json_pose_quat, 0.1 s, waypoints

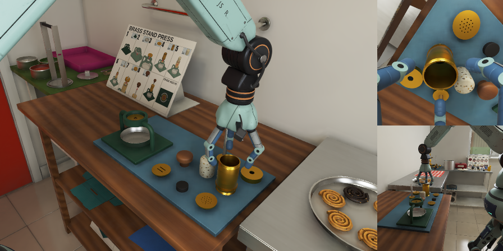R 467 -243 916, 0 1 -100, 11 99 1, 76, tips 0 -46 146, 40 23 146, -40 23 147. Base. Camera -71 -401 1312, 77 40 -50, 48 -88 4
{"arm": {"position": [0.467, -0.243, 0.916], "rotation": [0.002, -0.053, -0.999, -0.003], "gripper": 0.076, "thumb": [0.000, -0.046, 0.146], "index": [0.040, 0.023, 0.146], "middle": [-0.040, 0.023, 0.147]}, "base": [0.000, 0.000, 0.000]}

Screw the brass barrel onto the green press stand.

{"arm": {"position": [0.466, -0.243, 0.885], "rotation": [0.002, -0.059, -0.998, -0.003], "gripper": 0.063, "thumb": [0.000, -0.038, 0.146], "index": [0.034, 0.019, 0.146], "middle": [-0.034, 0.019, 0.147]}, "base": [0.000, 0.001, 0.000]}
